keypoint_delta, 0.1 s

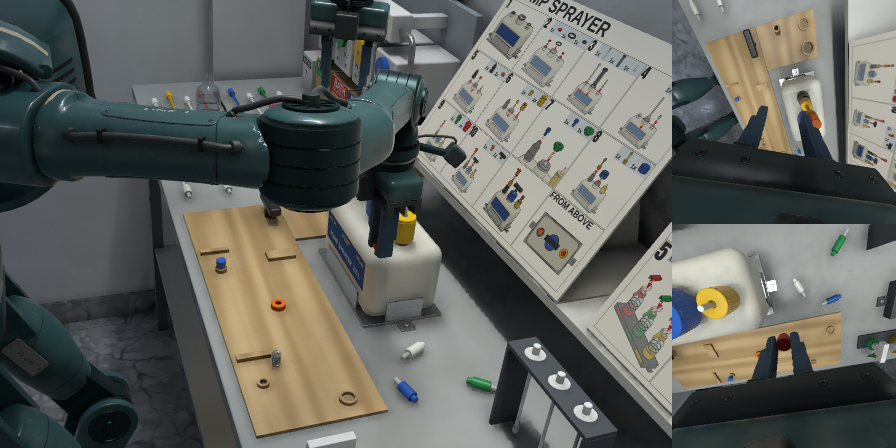R 98 529 860, 0 100 -1, 35 -1 -94, 19. L 40 389 1098, -1 100 1, 99 1 -14, 45. Base. Camera 689, 4 50 86, 100 -7 0

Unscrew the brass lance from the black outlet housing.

R481548462503500493497500507 L541497480501500500501500500
